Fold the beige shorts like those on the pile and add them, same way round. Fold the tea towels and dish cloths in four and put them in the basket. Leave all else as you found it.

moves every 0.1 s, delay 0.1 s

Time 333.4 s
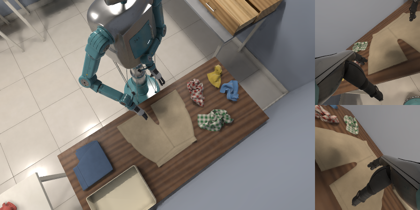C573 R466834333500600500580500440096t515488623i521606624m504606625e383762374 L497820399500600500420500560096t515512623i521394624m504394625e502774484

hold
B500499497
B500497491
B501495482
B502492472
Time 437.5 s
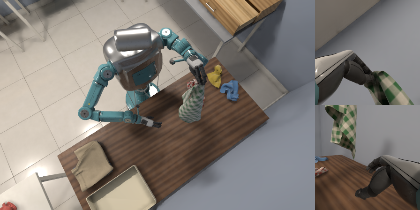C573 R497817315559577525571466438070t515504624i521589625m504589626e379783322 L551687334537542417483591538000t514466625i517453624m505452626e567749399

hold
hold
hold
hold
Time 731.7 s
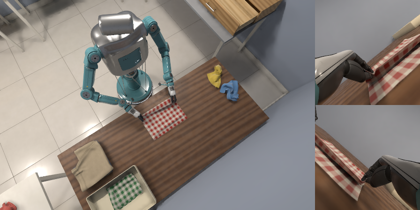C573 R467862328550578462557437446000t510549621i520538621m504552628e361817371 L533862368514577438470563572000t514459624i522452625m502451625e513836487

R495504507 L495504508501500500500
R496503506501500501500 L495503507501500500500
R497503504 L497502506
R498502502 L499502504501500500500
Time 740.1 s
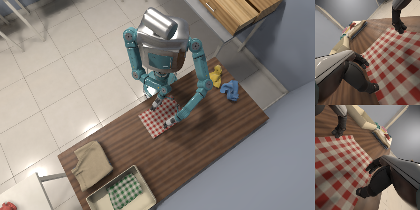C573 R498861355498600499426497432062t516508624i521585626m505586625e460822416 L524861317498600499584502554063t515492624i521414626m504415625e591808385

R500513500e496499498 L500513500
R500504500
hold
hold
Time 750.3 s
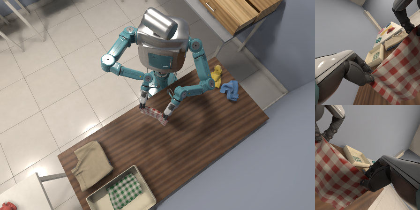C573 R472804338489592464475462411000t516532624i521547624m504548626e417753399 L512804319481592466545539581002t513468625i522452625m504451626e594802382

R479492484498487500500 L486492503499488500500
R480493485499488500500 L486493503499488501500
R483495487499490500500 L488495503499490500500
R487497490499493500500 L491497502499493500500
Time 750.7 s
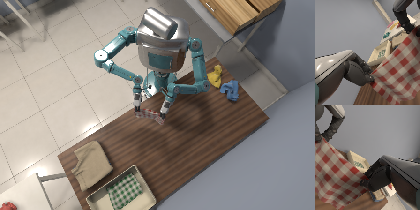C573 R463801331495592460490460409000t516532624i521547624m504548626e405752406 L507801320487592462529540587002t512468625i522452625m504451626e583802379

R493498495500496500500 L496499501499496500500t508459480
hold
Lm502514492
hold
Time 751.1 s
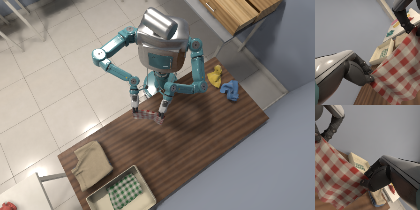C573 R461800329497592460495460409000t517532624i521547624m504548626e401752409 L505800321489591461525541588002t512468625i522452625m504451626e579802378

hold
Lt508458480i496525486
hold
Lm503514492
Lm503515492
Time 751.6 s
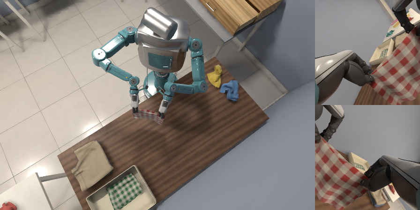C573 R461800329497592460495460409000t517532624i521547624m504548626e401752409 L505800321489591461525541588002t512468625i521453625m503451626e579802378

Lt508457479
hold
hold
hold
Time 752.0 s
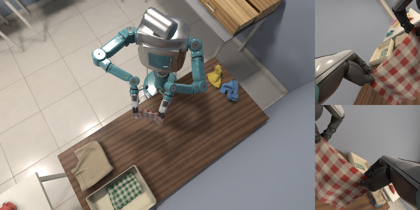C573 R461800329497592460495460409000t517532624i521547624m504548626e401752409 L505800321489591461525541588002t512468625i521453625m504451626e579802378

hold
hold
hold
hold
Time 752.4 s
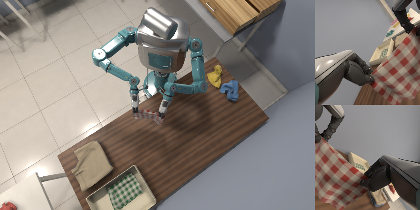C573 R461800329497592460495460409000t517532624i521547624m504548626e401752409 L505800321489591461525541588002t512468625i521453625m504451626e579802378

hold
hold
hold
hold
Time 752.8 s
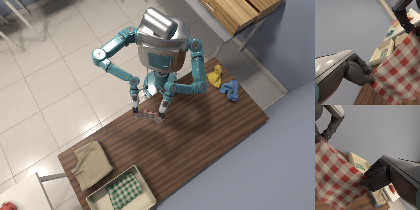C573 R461800329497592460495460409000t517532624i521547624m504548626e401752409 L505800321489591461525541588002t512468625i521453625m504451626e579802378

hold
hold
hold
hold
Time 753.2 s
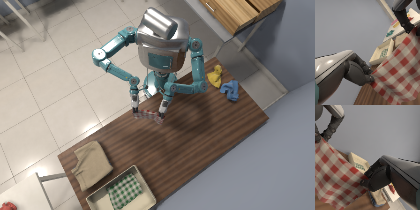C573 R461800329497592460495460409000t517532624i521547624m504548626e401752409 L505800321489591461525541588002t512468625i521453625m504451626e579802378

hold
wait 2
B501499501
B505493506
B513483514
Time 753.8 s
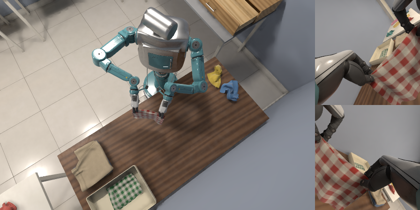C573 R461800329497592460495460409000t517532624i521547624m504548626e401752408 L505800320489591461525541588002t512468625i521453625m504451626e579802378

B522472523
R497502498 B529464531
B535458536
B538454539
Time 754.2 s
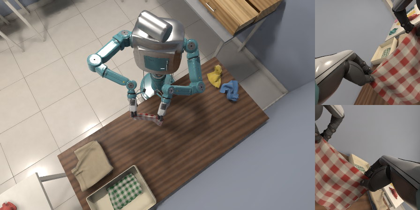C573 R459800322499592460500460408000t517532624i521547624m504548626e394752395 L503800316491591460520541589002t512468625i521453625m504451626e573802376

B539453541
B537455539
Lm502516491 B533460535
B527466529
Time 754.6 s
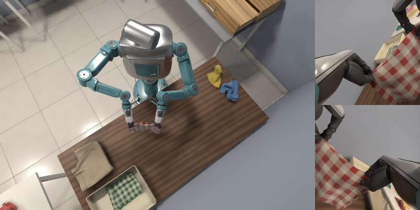C573 R454801301505592460512460409000t517532624i521547625m504547626e381752368 L499800301496591460508541591002t511468625i521453625m504450626e561802371

B520475522
B512486513
B505494506
B504491507
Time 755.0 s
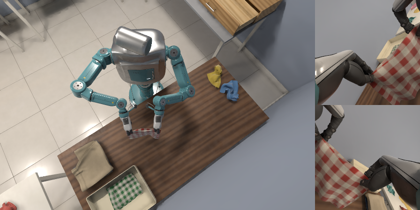C573 R453801290508592461518460410000t517532624i521547625m504547626e375752352 L497800293499591459502541591001t511468625i521453625m504451627e555802367

B508479516
B515466526
B521455534
B524448539
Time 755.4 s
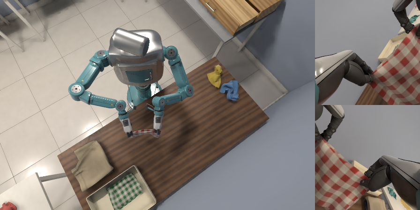C573 R452800286509592461522460411000t517532624i521547625m504547626e372752344 L497800291501591459498541591001t511468625i521453625m504451627e550802368

B526445542
B526445543
B524449540
B521455535
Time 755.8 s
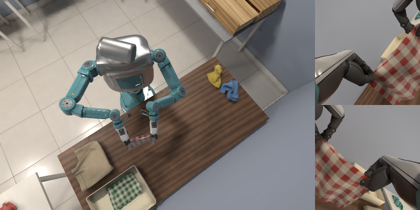C573 R449800272514592462533460415000t517532624i521547625m504547626e362752320 L493800283506591460487541590001t510468625i521453624m504451627e537802366

B517464528
B511476520
B505489510
B502493505
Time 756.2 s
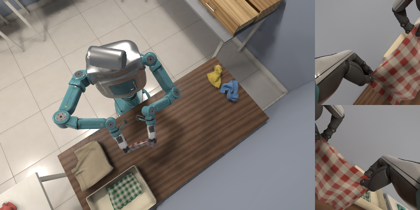C573 R448801263517592464540460418000t517532624i521547625m504547626e358752303 L491800277509591460479541589001t510468625i521453624m504450627e527802363

B502486509
B504472519
B507459528
B509448534
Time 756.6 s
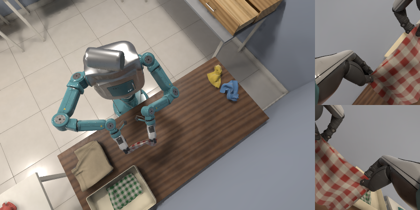C573 R448800261518592464544460419000t517532624i521547625m504547626e355752297 L490800276510591461476541588001t510468625i521453624m504451627e523802364

B511442539
B512440541
B511441541
B510445538
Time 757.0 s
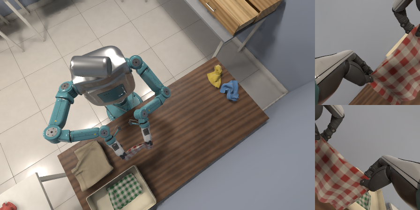C573 R444800253522592466551460424000t517533624i521547625m504547625e348752278 L484800273514591462467541585001t510468625i521453624m504451627e507802363

B509452533
B507462526
B504474518
B502487509
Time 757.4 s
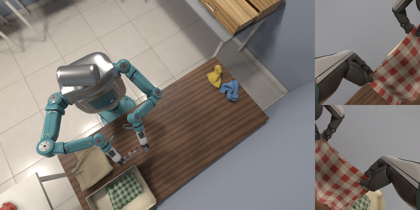C573 R440801244526592469560460430000t518533624i521547625m504547625e343752260 L478800268519591464458541581001t510468625i521454624m504451627e492802361

B501493502
B503487499
B506474500
B509460500
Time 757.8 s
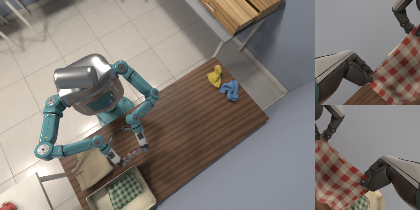C573 R439800242526592469561460432000t518533624i521547625m504547625e340752256 L477800266519591464456541580001t509468625i521454624m504451627e488802358

B511450500
B512443500
B513440500
B513439500
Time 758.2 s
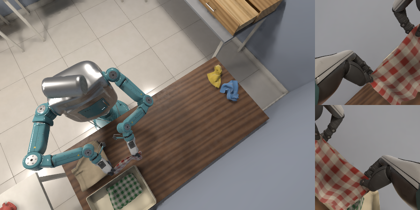C573 R425800226526592469561460431000t518533624i521547625m504547625e326752241 L462800251519591464456541580001t509468625i521454624m504451627e474802344

B512441500
B511447500
B510455500
B508465500
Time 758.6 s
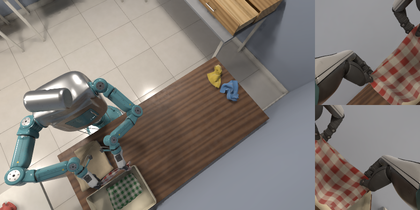C573 R406801207526592470561460431000t518533624i521547625m504547625e308752222 L443800232519591464456541580001t509468625i521454624m504451627e456802325

B505476500
B502489500
hold
hold
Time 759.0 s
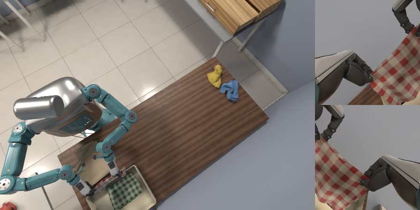C573 R398801198526592470561460431000t518533624i521547625m504547625e300752214 L435800223520591464456541580001t509468625i521454624m504451627e448802316

hold
hold
hold
hold
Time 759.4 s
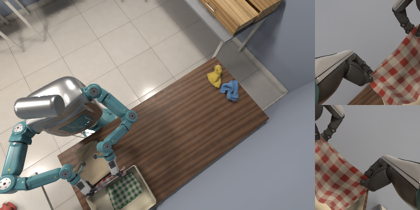C573 R398800199526592470561460431000t518533624i521547625m504547625e300752214 L436800224519591464456541580001t509468625i521454624m504451627e448802317

hold
hold
hold
R500500500 L500500500
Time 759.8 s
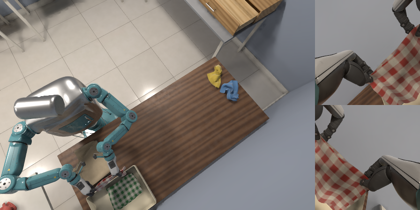C573 R398800199526592470561460431000t518533624i521547625m504547625e300752214 L436800224519591464456541580001t509468625i521454624m504451627e448802317

hold
hold
hold
hold
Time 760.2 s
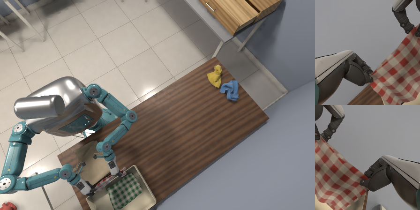C573 R398800199526592470561460431000t518533624i521547625m504547625e300752214 L436800224519591464456541580001t509468625i521454624m504450627e448802317

hold
hold
hold
hold
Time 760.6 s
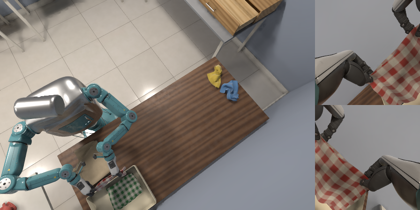C573 R398800199526592470561460431000t518533624i521547625m504547625e300752214 L436800224519591464456541580001t509468625i521454624m504450627e448802317

hold
hold
hold
hold
hold
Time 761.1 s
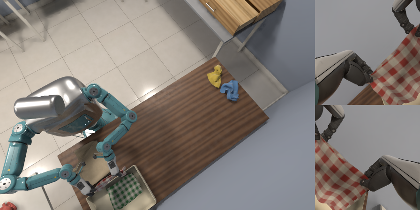C573 R398800199526592470561460431000t518533624i521547625m504547625e300752214 L436800224519591464456541580001t509468625i521454624m504450627e448802317

hold
hold
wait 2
R505500493499500499500 L506500494498500499500
R511501486498500498500 L512501486497500498500
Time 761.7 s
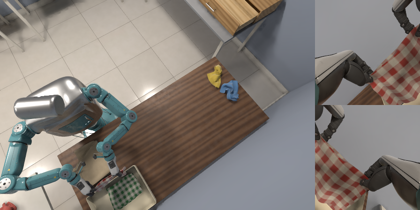C573 R398800199526592470561460431000t518533624i521547625m504547625e300752214 L436800224519591464456541580001t509468625i521454624m504450627e448802317

R517502479496500497500 L517502479496500498500
R520503475495499496500 L520503475495500497500
R521504473495499495500e515509501 L521504474494500497500
R521505474495499495500 L520505474494501497500
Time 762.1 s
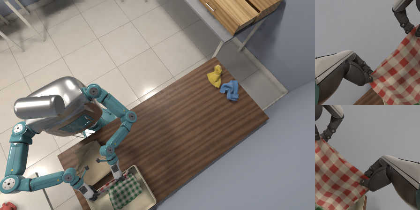C573 R405801191530589465559454433000t518533624i521548625m504547625e304756214 L442801216522589459457546578001t509468625i521454624m504450627e447802315

R520506474495500495500 L520506475494501497500
R519508475495500495500 L519507475494500497500
R518508475495499495500 L518508475493500497500
R518508475495499495500 L518508476493500496500
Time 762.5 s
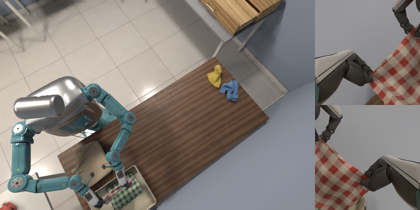C573 R414803180536584460556446437000t518533624i521548625m504547625e310761215 L451803205526584453460554574001t509468625i521454624m504450627e445801313

R518509476495499495500e518515504 L517509476494500497500
R517510476495500496500 L517510476494500497500e493496488
R518513474495500496500 L518513474495500497500e490495486
R519515472496500496500 L519515473495500497500e485494482
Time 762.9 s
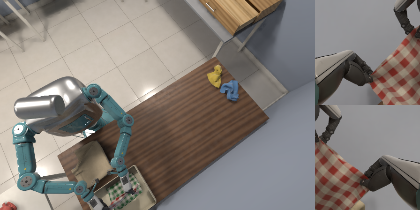C573 R420807171540580455553440441000t518533624i521548625m504547625e318767216 L457807196529580447462560570001t509468624i521454624m504450627e442801309

R518520472496500496500 L518520472495500498500
R517521474496500497500 L517521474495500498500
R512521482497500497500 L512519481496500498500
R508516489497500498500 L508516488497500498500
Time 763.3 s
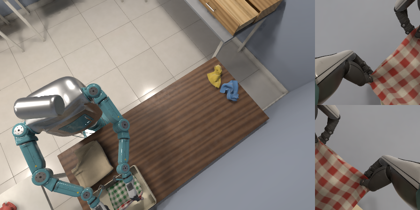C573 R429814158545575451550434444000t518533624i521548625m504547625e330777223 L466815183532574441464567565001t509468624i521454624m504450627e434798300

R507513491497500497500 L506514492497500499500
R504514493498500498500 L504514494
R500516499500500500500e523512524 L501515498500501500500
R498515503501500501500e511507513 L498513501501501500500
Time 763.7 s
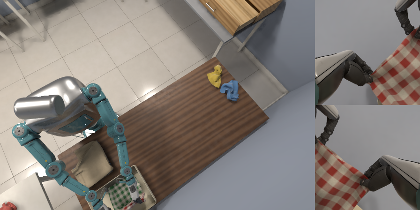C573 R432821154547572449548430447000t518533624i521548625m504547625e342786234 L469821179533572438465570563001t509468624i521454624m504450627e426794293

R498513504501500502500e502506504 L498512502501500500500
R497515504501500502500e491510495 L498515504502499501500e503505503
R494521508502501503500e475519486 L494521510504499502500e512515514
R489523512504501504500e466523481 L490526516506500503500
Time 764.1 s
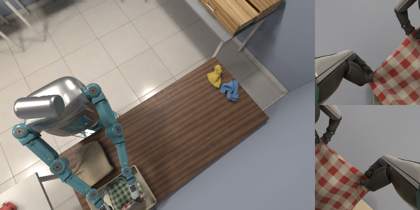C573 R431827155546574450550433445000t518533624i521548625m504547625e344789237 L468827180532573440465568564001t509468624i521454624m504450627e425795292

R487523516507500506500 L487527518509501505500
R487523518509499508500 L488524518510500506500
R488524519509499509500 L488523519511500506500
R487523519509500509500 L487522519511500506500
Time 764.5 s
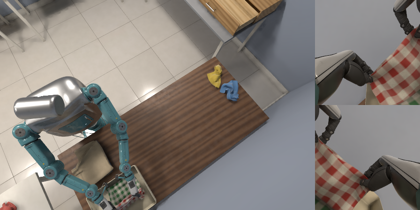C573 R426837162539581457554442439000t518533624i521548625m504547625e331795230 L463838187527581449461558571001t509468624i521454624m504450627e431802300

R486522520509500509500 L487521520512501506500
R486521521510500509500 L486520520512501506500
R486520521511500509500 L486519521512500506500
R485518522511500510500e491495493 L486518522513500507500
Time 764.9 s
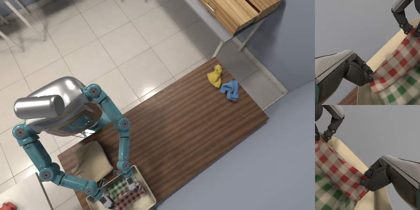C573 R420847171528591468561458433000t518533624i521548625m504547625e325797227 L457847196520591463457542580001t509468625i521454624m504450627e435805306

R485517522511500510500 L485517522514500507500
R486516520512500511500 L486517521514500507500
R488516517513500511500 L488516518515500508500
R491514514512500511500 L491514514514500508500
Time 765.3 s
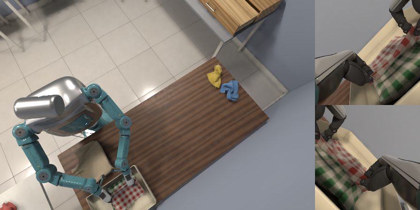C573 R414855181515598484565478427000t518533624i521548625m504547625e322795224 L450855206511598481454522586001t509468625i521454624m504451627e437807309

R493512510510500509500 L494511510512500506500
R496507506507500506500 L496507506508500504500
L499502503504500502500
hold
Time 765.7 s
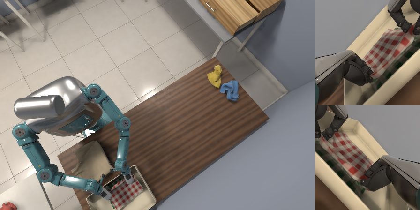C573 R410860186502600498567497426000t518533624i521548625m504547625e325794225 L447860211502600497453503588001t509469625i521455624m504451626e436805307

L501500500
hold
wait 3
R499501500
Rt502536483 Lt510457480
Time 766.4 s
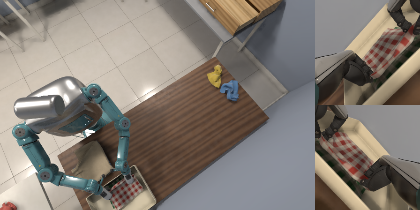C573 R410860186502600499567498426000t518533624i521548625m504547625e325794225 L447860211501600498453502588001t509469625i521455624m504451626e436805306

Rt501532486i497479489m501491494 Lt510462484i497518490m501512493
R499500500500499501500t499515495i500499498m500504498 L499500501501500501500t507480493i500499499m500498497
R499500501501499501500t498497500i500516501m500518500 Lt506502499i500483501m499483500
R499500501501500501500t497491500i500520501m500517500 L499500502t505508500i500478502m498485500
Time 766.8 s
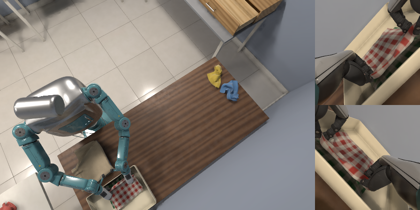C573 R410860186501600499567498426000t518533624i521549625m503548625e325794225 L447860211501600498453502588002t510468625i521454624m507449626e436805306

R499500501t497487501i499521499m502518500 L499500502501500500500t505512500i499478500m499483499
R499500502t498491501i500511499m501510500 Lt502509501i500487500m500491499
R499500502501500501500t500497501i500503500m501505501 L499500500501500501500t500503500i500496499m500496499
L499500501i500501500
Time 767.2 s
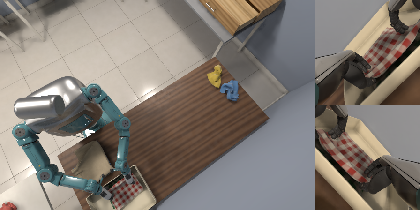C573 R409860187500600500567500426031t515524624i521571625m504570625e325794225 L446860212500600500453500588033t516477624i521429625m504430625e436805306

Li500502500
Lt500499500
hold
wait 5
R500492500499500499500 L500492500499500500500
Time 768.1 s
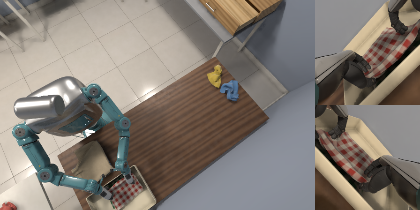C573 R409860187499600500567501426031t515524625i521570626m504570626e325794225 L446860212500600500453500588030t515476624i521430625m504430625e436805306

R500483500 L500482501498500499500e510494504
R499473500498500498500 L500473501498500498500e512492505
R499469501498500498500e489485489 L500469500498500498500e511492504
R500467500498500498500e490484490 L500467500498500499500
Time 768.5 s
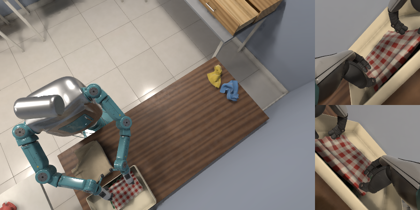C573 R409854187501600498567498426031t515524625i521569626m504570626e322792223 L446854212501600498453502588030t515476624i521430625m504430625e439803308

R500467500498500498500e492485492 L500467500498501499500
R500466500e493486494 L500466500498501499500
R500466500499500499500e495484494 L500466500
R500467500499500499500 L500466499499500500500
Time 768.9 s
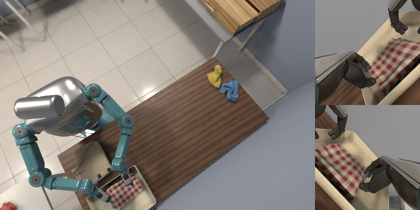C573 R409840187504600495567494426031t515524625i521569626m504570626e319785219 L446840212503600495453506588030t515476624i521430625m504430625e443799309

R501466499 L501467499
R501465499499500499500 L501466499499500499500
R500468500 L500467500499500499500
R500474500 L500473499
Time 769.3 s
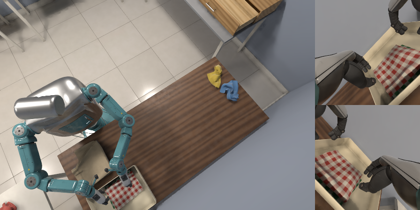C573 R410825187506600494567492426031t515524625i521569626m504570626e317779217 L446825212504600493454508588030t515476624i521430625m504430625e445794307

R501481499 L501481499
R501490499 L501491500
L500497500499500500500
hold
